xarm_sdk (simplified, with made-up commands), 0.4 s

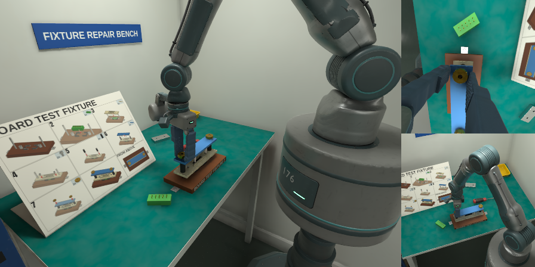R 449 -217 110, 1 1 -100, 41 -91 -1, 38. Base. Camera 589 408 483, -29 -85 -43, -95 32 0
arm.set_servo_cartesian([448.8, -216.9, 109.9, -179.6, -0.6, 24.5])
arm.set_gripper_position(354)
base.move(0.0, 0.0, 0.0)

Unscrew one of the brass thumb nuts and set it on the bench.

arm.set_servo_cartesian([444.2, -214.9, 109.8, -179.8, -0.2, -5.4])
base.move(0.1, 0.0, 0.0)
